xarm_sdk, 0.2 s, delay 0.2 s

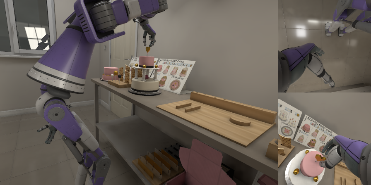R 517 104 1168, -7 2 -100, 99 -13 -7, 30, tips 15 24 125, 24 69 125, 6 69 125, -10 40 66. L -192 225 534, -69 -61 -40, -40 -14 91, 96, tips 15 12 123, 21 -106 124, 4 -106 125, -13 -107 122. Base. Camera -201 -831 1079, 56 79 -24, 82 -57 6
right.set_servo_cartesian([517.5, 104.2, 1167.6, -176.2, -0.6, 82.6])
right.set_gripper_position(267)
right.move_thumb(14.8, 24.1, 124.5)
right.move_index(23.8, 69.4, 125.4)
right.move_middle(5.9, 69.1, 125.4)
right.move_ring(-10.0, 40.3, 65.9)
left.set_servo_cartesian([-191.6, 224.7, 533.7, 113.9, -8.2, -52.3])
left.set_gripper_position(850)
left.move_thumb(15.1, 12.0, 123.1)
left.move_index(21.1, -105.7, 124.2)
left.move_middle(4.0, -106.2, 125.3)
left.move_ring(-12.5, -106.9, 121.6)
base.move(0.0, 0.0, 0.0)

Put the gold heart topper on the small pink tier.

right.set_servo_cartesian([455.7, 80.4, 1199.7, -178.9, -0.2, 82.7])
right.set_gripper_position(271)
right.move_thumb(14.9, 24.2, 124.5)
right.move_index(23.5, 68.8, 125.5)
right.move_middle(5.9, 68.8, 125.4)
right.move_ring(-10.0, 40.2, 65.3)
left.set_servo_cartesian([-191.7, 224.8, 533.8, 114.1, -8.3, -52.3])
